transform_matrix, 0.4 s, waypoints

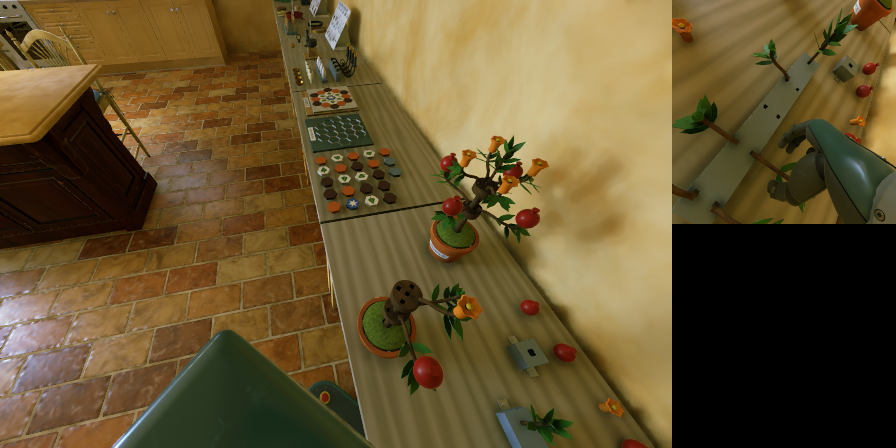R 197 -563 913, -30 -28 -91, 60 69 -41, 49, tips 15 15 124, 24 79 126, 6 79 125, -10 40 66, -21 39 59. Base. Camera 113 34 1596, 51 34 -79, 56 -83 0
matrix: -0.740 0.603 -0.296 0.197 0.671 0.687 -0.279 -0.563 0.035 -0.405 -0.914 0.913; gripper: 0.049; thumb: 0.015 0.015 0.124; index: 0.024 0.079 0.126; middle: 0.006 0.079 0.125; ring: -0.010 0.040 0.066; little: -0.021 0.039 0.059
base: 0.000 0.000 0.000

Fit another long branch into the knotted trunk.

matrix: -0.741 0.603 -0.296 0.196 0.671 0.687 -0.278 -0.563 0.035 -0.405 -0.914 0.909; gripper: 0.041; thumb: 0.015 0.021 0.124; index: 0.024 0.073 0.126; middle: 0.006 0.074 0.125; ring: -0.010 0.041 0.066; little: -0.022 0.039 0.060
